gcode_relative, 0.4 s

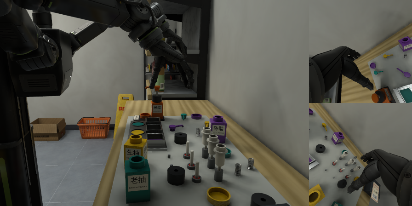R 443 -382 1124, 0 -5 -100, 100 -2 0, 81, tips 13 -10 103, 18 89 104, 3 90 105, -11 90 102, -24 88 86. L 580 21 1192, 0 0 -100, -100 0 0, 81, tips 13 10 103, 18 -89 104, 3 -90 105, -11 -90 102, -24 -88 86. Base. Camera 275 -942 1217, 21 95 -24, 98 -22 0

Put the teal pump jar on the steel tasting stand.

T1 G91 G1 X-36.8 Y-57.6 Z-31.7 A-1.9 B0.3 C-2.2 S80.6
